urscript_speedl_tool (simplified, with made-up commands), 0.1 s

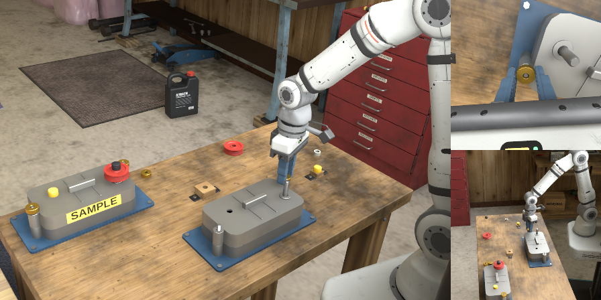R 183 657 991, 0 100 0, -53 0 -85, 27. Base. Camera 746, 3 51 86, 100 -6 0

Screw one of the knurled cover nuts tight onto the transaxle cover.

speedl(in_tool([0.000, 0.000, 0.000, 0.00, 0.00, 0.02]), a=5)
rq_move(204)
set_base([0.000, 0.000, 0.00])
